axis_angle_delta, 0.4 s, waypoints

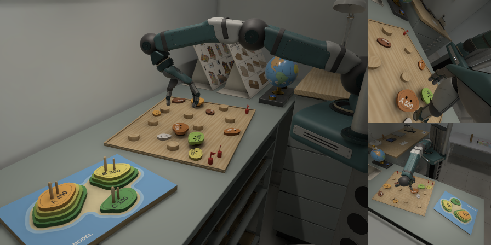R 510 339 130, -13 9 -99, -65 -76 1, 80, tips 15 0 124, 21 94 125, 4 95 125. Base. Camera -414 946 541, 76 -51 -40, -55 -84 3

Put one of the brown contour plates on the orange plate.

position: -0.1 0.3 -9.5; rotation: -0.41 -0.62 -0.67 1.8; gripper: 8.0; thumb: 0.0 -0.1 0.0; index: 0.0 0.1 0.0; middle: 0.0 0.1 0.0
base: 0.0 0.0 0.0
